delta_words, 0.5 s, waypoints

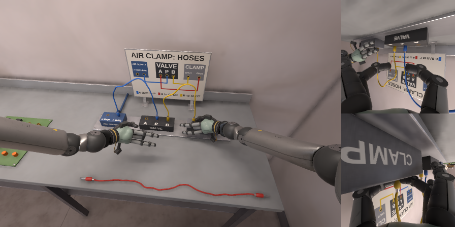R 123 674 601, -61 46 65, -73 0 -69, 9, tips 0 -16 131, 23 78 145, 0 10 131, -23 78 145. L -138 606 495, 56 49 66, -77 1 64, 28, tips 0 24 129, 23 -103 129, 0 -22 131, -23 -102 130. Base. Camera 741, 0 72 70, 100 0 0

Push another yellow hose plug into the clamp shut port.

R near 1 tipaway 0 close 9t500502499i500500500m500494498r500500500 L up 1 near 1 tipaway 0 open 1t500500500i500500499m500500500r500500500 B500500500
